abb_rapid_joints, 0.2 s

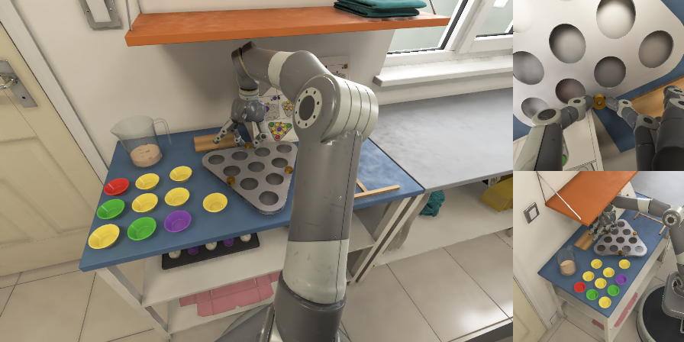R joints 49 32 41 76 -48 94 -80, 623 -221 809, 2 2 -100, 72 69 3, 20, tips 0 -21 174, 30 114 166, 0 22 177, -30 114 166. Torso joints 423. Base. Head -31 42. Camera 11 115 1299, 63 -38 -67, -52 -86 0
MoveAbsJ [49.0,32.0,41.5,76.2,-47.9,93.9,-80.4], vmax, fine, tool0;
g_MoveTo 19.6;
Set_thumb [0.0,-20.6,174.4];
Set_index [30.3,113.8,165.9];
Set_middle [0.0,22.3,177.4];
Set_ring [-30.3,114.2,165.8];
Set_torso [423.3];
Set_base [0.0,0.0,0.0];
Set_head [-31.1,42.2];

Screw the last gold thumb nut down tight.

MoveAbsJ [49.2,32.1,41.4,75.9,-48.0,93.8,-80.6], vmax, fine, tool0;
g_MoveTo 23.6;
Set_thumb [0.0,-23.6,174.4];
Set_index [30.3,117.4,162.9];
Set_middle [0.0,23.5,177.1];
Set_ring [-30.3,118.6,162.9];
Set_head [-31.0,42.2];
